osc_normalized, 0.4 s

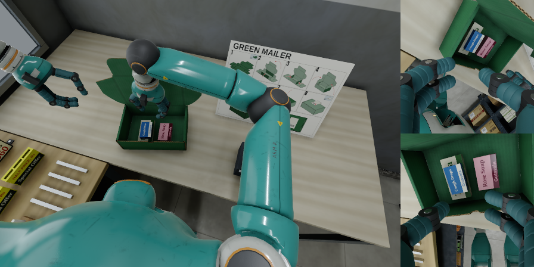R 447 30 190, 8 17 -98, -11 -98 -18, 40, tips 0 -29 145, 12 28 147, -12 28 147. L 440 241 248, 8 -48 -87, 51 -73 45, 26, tips 0 22 145, 12 -22 146, -12 -21 146. Base. Camera 99 -154 706, 47 3 -88, 8 -100 1

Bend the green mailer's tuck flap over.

[0.141, -0.576, 0.271, 0.457, 0.299, -0.438, 0.51, 0.000, 0.027, -0.004, 0.000, -0.026, -0.004, 0.000, -0.030, -0.005, 0.171, -0.092, 0.104, -0.348, 0.298, 0.341, 0.52, 0.000, 0.000, 0.000, 0.000, 0.000, 0.000, 0.000, 0.000, 0.000, 0.000, 0.000, 0.000]
